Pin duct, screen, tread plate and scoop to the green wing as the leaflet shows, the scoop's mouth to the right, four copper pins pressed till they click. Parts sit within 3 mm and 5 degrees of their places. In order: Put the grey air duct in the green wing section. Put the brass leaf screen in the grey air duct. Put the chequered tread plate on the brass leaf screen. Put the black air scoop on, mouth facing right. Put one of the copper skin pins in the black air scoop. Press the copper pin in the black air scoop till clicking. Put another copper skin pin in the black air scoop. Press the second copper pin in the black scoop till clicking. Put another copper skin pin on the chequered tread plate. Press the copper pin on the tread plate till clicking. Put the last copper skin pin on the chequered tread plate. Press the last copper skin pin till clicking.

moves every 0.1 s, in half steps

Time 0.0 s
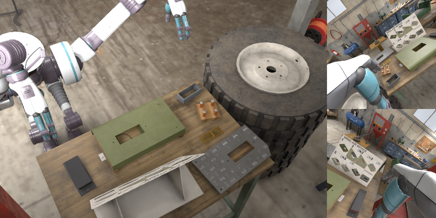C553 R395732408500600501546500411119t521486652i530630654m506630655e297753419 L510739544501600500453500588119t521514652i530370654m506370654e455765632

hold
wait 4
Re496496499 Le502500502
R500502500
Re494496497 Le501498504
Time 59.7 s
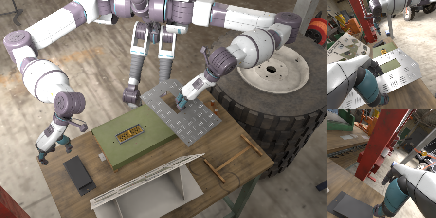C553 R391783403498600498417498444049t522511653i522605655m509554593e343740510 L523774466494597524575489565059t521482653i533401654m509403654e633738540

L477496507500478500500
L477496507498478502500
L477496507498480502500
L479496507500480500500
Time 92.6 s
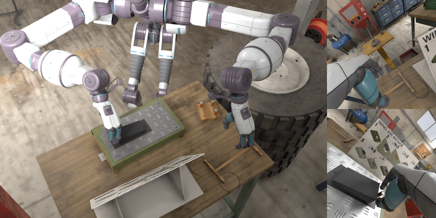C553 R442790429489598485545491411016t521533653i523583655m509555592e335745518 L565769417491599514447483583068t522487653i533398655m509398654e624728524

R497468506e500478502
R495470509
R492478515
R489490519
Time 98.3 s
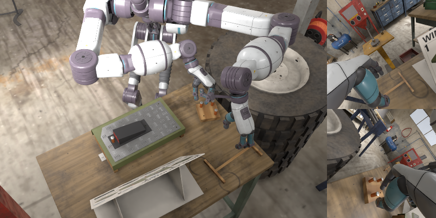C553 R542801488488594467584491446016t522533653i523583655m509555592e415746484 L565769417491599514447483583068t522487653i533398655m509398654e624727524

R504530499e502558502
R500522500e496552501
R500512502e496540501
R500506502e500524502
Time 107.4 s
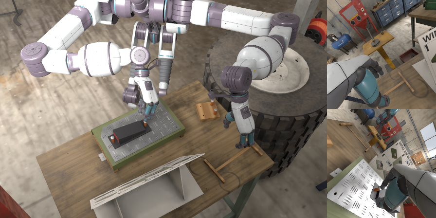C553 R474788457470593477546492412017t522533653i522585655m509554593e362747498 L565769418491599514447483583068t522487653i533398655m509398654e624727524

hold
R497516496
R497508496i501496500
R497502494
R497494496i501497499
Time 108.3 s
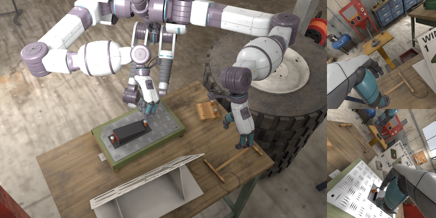C553 R476784456470593478548495412015t522533653i523581654m509554593e364745497 L565769417491599514447483583068t522487653i533398655m509398654e624727524

R572484519500482500500e547482478
R588490523500476500500i500501500
R599494527500470498500
R601500527499466496500e559504479
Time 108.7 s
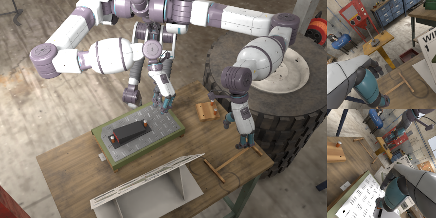C553 R494781461474593474562495422016t522533653i523583654m509555593e377743492 L565769417491599514447483583068t522487653i533398655m509398654e624727524

R599502527499464496500
R597504527501462496500
R595508526501462496500
R594510524501462496500e552514487
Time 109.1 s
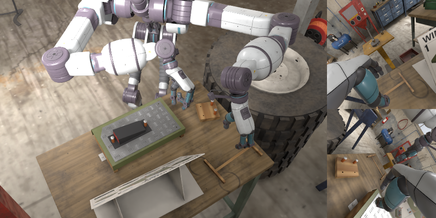C553 R516782466483593468581494441016t522533653i523583654m509555593e389745488 L565769417491599514447483583068t522487653i533398655m509398654e624727524

R594512524501462496500e552514489
R596516524501462496500e552518491
R598520525501462496500e558522491
R598526525501464496500e562518492
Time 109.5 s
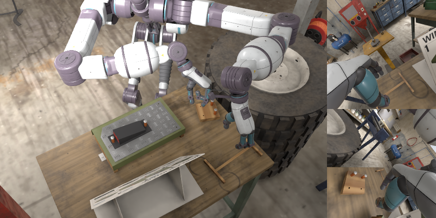C553 R537785472494593465594493466016t522533653i523583654m509555593e402747485 L565769417491599514447483583068t522487653i533398655m509398654e624727524

R594532524501468496500e559488494
R584536521501474496500e553484497
R562540516501482496500e543508497
R541544511501488496500e526530499
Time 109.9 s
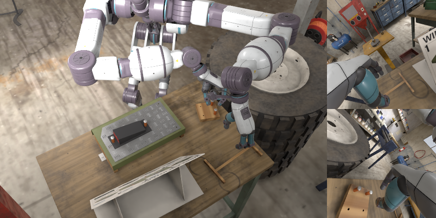C553 R555793476501593465598493484016t522533653i523583654m509555593e415746484 L565769417491599514447483583069t522487653i533398655m509398654e624727524

R518538502e510530499
R504524499500498498500e502518500
R498516500e494514501
Re494504501
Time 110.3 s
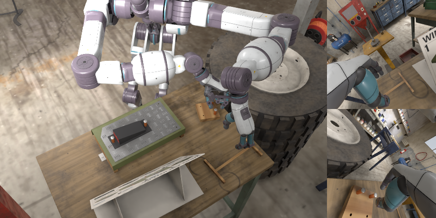C553 R558799476503594465599492487016t522533653i523583654m509555593e416750484 L565769417491599514447483583068t522487653i533398655m509398654e624728524

hold
hold
R500512500
R498528502502498500500
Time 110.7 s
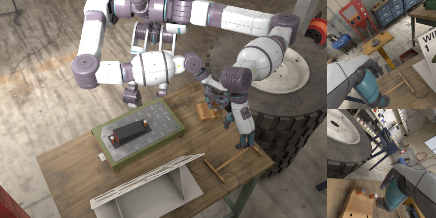C553 R558800477503594465599492487016t522533653i523583654m509555593e416751484 L565769417491599514447483583068t522487653i533398655m509398654e624727524

R498534502
R500532500500500500500
R500522500
R500512500
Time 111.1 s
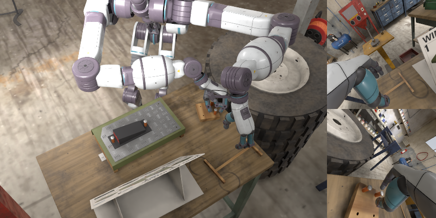C553 R558806477503594465599492487016t522533653i523583654m509555593e416755485 L565769417491599514447483583068t522487653i533398655m509398654e624727524

hold
R500502502
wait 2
Rt500502500
Rt499505500i500497500
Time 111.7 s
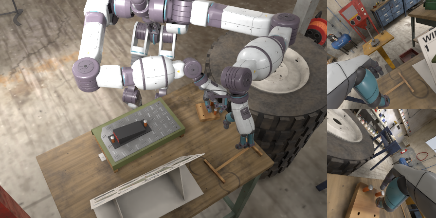C553 R558807477503594465599492487015t522533653i523583654m509555593e416756485 L565769417491599514447483583068t522487653i533398655m509398654e624727524

hold
Rt500504500
Rt500504500i500497500
Rt500504500i500497500
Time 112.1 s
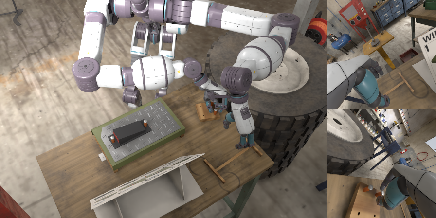C553 R558807477503594465599492487008t521538653i523580654m509555593e416756485 L565769417491599514447483583068t522487653i533398655m509398654e624727524

Rt500504500i500497500
Rt500504500i500497500
Rt500504500i500497500
Rt500504500i500497500
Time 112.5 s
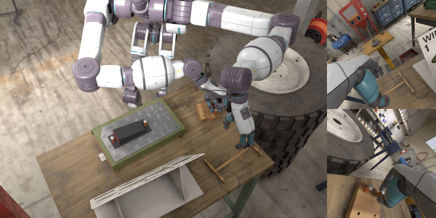C553 R558807477503594465599492487002t521543653i524576655m509555593e416756485 L565769417491599514447483583068t522487653i533398655m509398654e624727524

Rt500504500i500496500
Rt500501500i500499500
Rt501504499i501497499m500500498
Rt501508497i501493498m500499496
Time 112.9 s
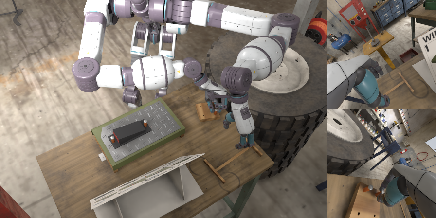C553 R558807477503594465599492487000t521545654i524575655m509555593e416756485 L565769417491599514447483583068t522487653i533398655m509398654e624727524

Rt501509497i501492498
R500492500t500509497i501491497m500500496
R500480500m500500496
R496462498m500500496e496470498
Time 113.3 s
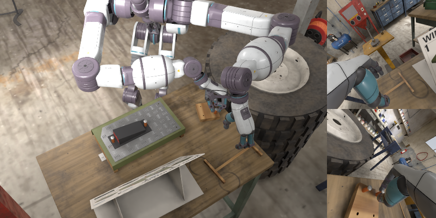C553 R558805477504594465599492487000t521546653i524574654m509554587e416755485 L565769417491599514447483583068t522487653i533398655m509398654e624727524

R491450493t501509498m500500496e492462497
R472440482e474460499
R453438472i501492498m500500496e451462502
R435442459e431468505
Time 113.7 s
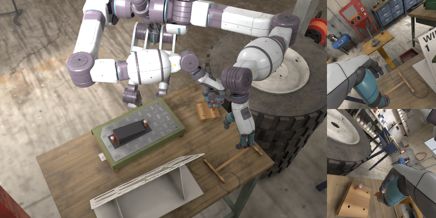C553 R552793473503594465599492487000t521546653i524574654m509554583e410747484 L565769417491599514447483583068t522487653i533398655m509398654e624728524

R423452454500500498500m500500496e424476508
R416464449e418486512
R414472447m500501498e417488516
R412480446e415494519
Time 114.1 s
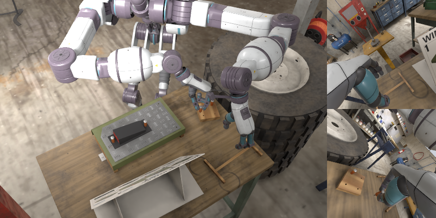C553 R534784463505594465599491488000t521546653i524574655m509555579e392743487 L565769417491599514447483583068t522487653i533398655m509398654e624728524

R412488446e419498522
R416498449e424502522
R425504454
R442516464
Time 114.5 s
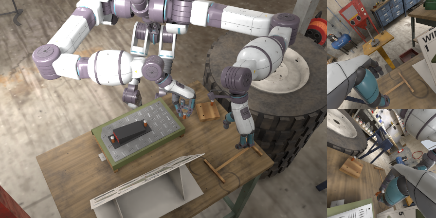C553 R516783452505594465599491488000t521546653i524574655m509555579e376744492 L565769417491599514447483583068t522487653i533398655m509398654e624728524

R459524475500500500500
R479524487
R493520495
R500512500
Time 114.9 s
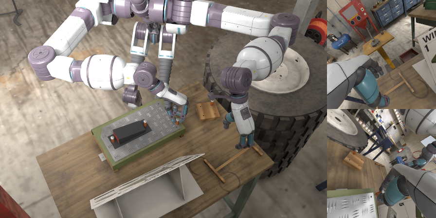C553 R511788449505594465599490488000t521546653i524574655m509555579e371747494 L565769417491599514447483583068t522487653i533398655m509398654e624728524

hold
hold
hold
R498500502502502496500
R496500503505502495500
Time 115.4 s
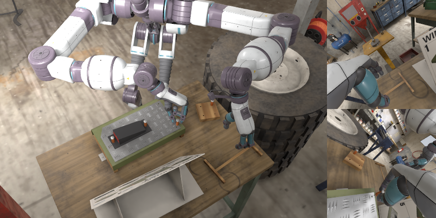C553 R511788449505594465599490487000t521546653i524574655m509555579e371748494 L565769417491599514447483583068t522487653i533398655m509398654e624728524

R496506501504500497500
R498510500
R500512500
R500510500
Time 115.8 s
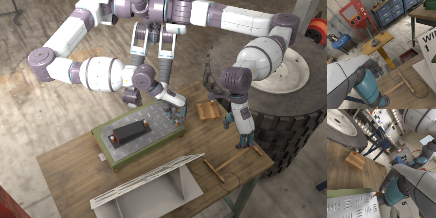C553 R510790449507594467598488487000t521546653i524574655m509555579e370750494 L565769417491599514447483583068t522487653i533398655m509398654e624728524

R500508500
R500508500
R500508500
R500506500
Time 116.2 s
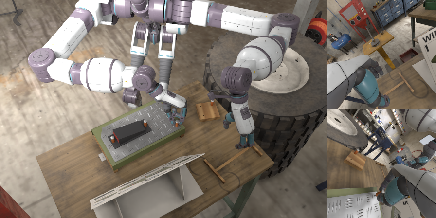C553 R510792449507594467598488487000t521546653i524574655m509555579e370751494 L565769417491599514447483583068t522487653i533398655m509398654e624728524

hold
Rt503508497m500501500
R500504500
hold
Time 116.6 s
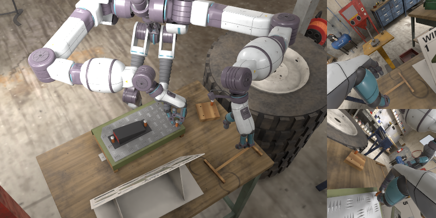C553 R510792449507594467598488487000t521546653i524574655m509556579e370751494 L565769417491599514447483583068t522487653i533398655m509398654e624728524

Rt502506498i501493498
Rt500502500i500498500
Rt499500500i500501500
Rt500499500
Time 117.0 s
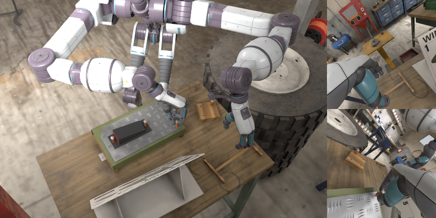C553 R510792449507594467598488487000t521545653i524575655m509556579e370751494 L565769417491599514447483583068t522487653i533398655m509398654e624728524

Ri500501500
Rt501499500i500501500
Rt500497500i499503500
Rt500490500i499507500m500498503
Rt500489500i499508500m500499504
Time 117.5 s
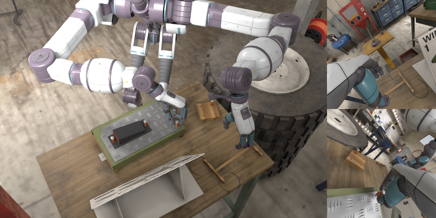C553 R510792449507594467598488487006t521541653i523579655m509556580e370751494 L565769417491599514447483583068t522487653i533398655m509398654e624728524

Ri499505500m500499509
Ri500501500
Rm499501505
Rm499500503
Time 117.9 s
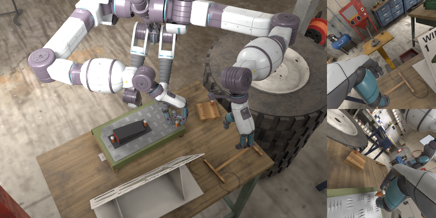C553 R510792449507594467598488487016t521533653i523584655m509555588e370751494 L565769417491599514447483583068t522487653i533398655m509398654e624728524

Rm500500503
R500498500m500500503
R502490500m500500503e502486498
R502480498
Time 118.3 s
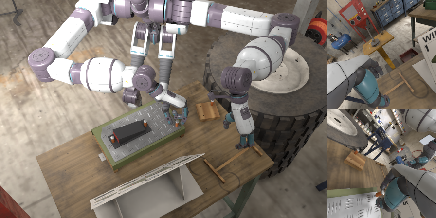C553 R510791449507594467598488487016t521533653i523584655m509554592e370750494 L565769417491599514447483583068t522487653i533398655m509398654e624728524

R500472498
R494470499
R486474502
R479482503
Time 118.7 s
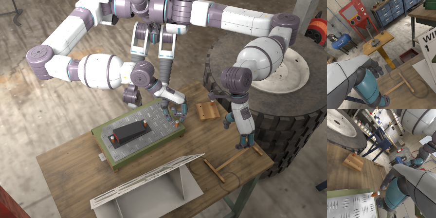C553 R508785450507594467598488487016t521533653i523584655m509554593e369747495 L565769417491599514447483583068t522487653i533398655m509398654e624728524

R478492501
R480502501
R486510502
R494516501
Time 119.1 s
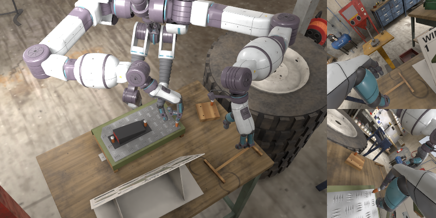C553 R505786450507594467598488487016t521533653i523584655m509554593e365748496 L565769417491599514447483583068t522487653i533398655m509398654e624728524

R498518500
R498520500
R498526500e498506502
R498526500
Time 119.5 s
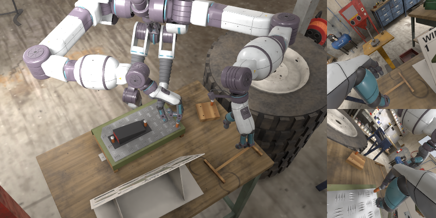C553 R505788450508594467598487487017t521533653i522587655m509554593e365749497 L565769417491599514447483583068t522487653i533398655m509398654e624728524

R498528500i501496499
R498528498i501494499
R497528496i501492499
Ri501491499
